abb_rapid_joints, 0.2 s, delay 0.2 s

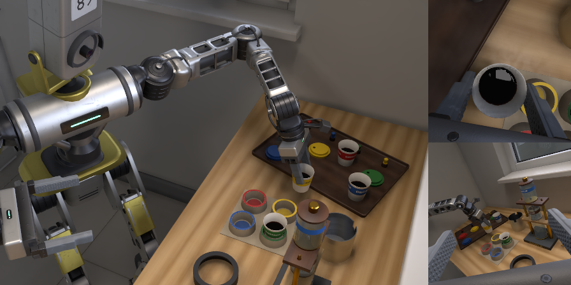R joints 47 30 2 110 -74 80 -13, 433 -141 389, 23 97 -7, 96 -24 -14, 110. L joints 64 94 -68 117 -106 74 57, 382 465 100, 29 17 -94, 52 -85 0, 57. Torso joints 316. Base. Camera 1036 -279 1025, -62 43 -65, 57 82 0
T_ROB_R: MoveAbsJ [47.3,30.4,2.3,109.9,-74.5,80.4,-13.4], vmax, fine, tool0;
T_ROB_R: g_MoveTo 110.0;
T_ROB_L: MoveAbsJ [63.8,94.4,-67.7,116.5,-106.3,74.4,56.6], vmax, fine, tool0;
T_ROB_L: g_MoveTo 57.5;
Set_torso [316.0];
Set_base [0.0,0.0,0.0];

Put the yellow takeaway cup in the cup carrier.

T_ROB_R: MoveAbsJ [47.4,30.5,2.2,109.9,-74.5,80.3,-13.3], vmax, fine, tool0;
T_ROB_L: MoveAbsJ [64.0,89.4,-64.9,125.8,-107.1,78.9,58.7], vmax, fine, tool0;
T_ROB_L: g_MoveTo 54.7;
